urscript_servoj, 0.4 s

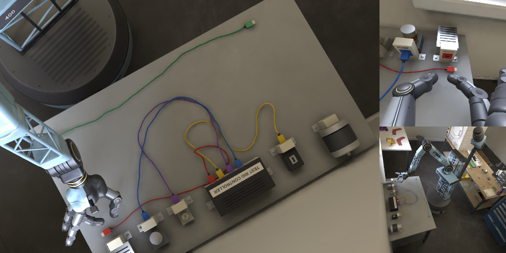R joints 28 46 4 118 -3 -28 82, 745 -296 51, 65 -24 -72, -29 -96 6, 21, tips 0 -23 176, 30 125 157, 0 21 178, -30 124 157. Torso joints 527. Base. Camera 820 -11 1486, -6 6 -100, 72 70 0
servoj([0.4865, 0.8028, 0.0698, 2.0670, -0.0505, -0.4894, 1.4339])
rq_move(220)
set_thumb([0.000, -0.023, 0.176])
set_index([0.030, 0.125, 0.157])
set_middle([0.000, 0.021, 0.178])
set_ring([-0.030, 0.124, 0.157])
set_torso([0.527])
set_base([0.000, 0.000, 0.0000])

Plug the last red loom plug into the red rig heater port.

servoj([0.4682, 0.8324, 0.0568, 1.9930, -0.0561, -0.4460, 1.4514])
rq_move(219)
set_ring([-0.030, 0.125, 0.157])
set_base([0.000, 0.000, 0.0002])
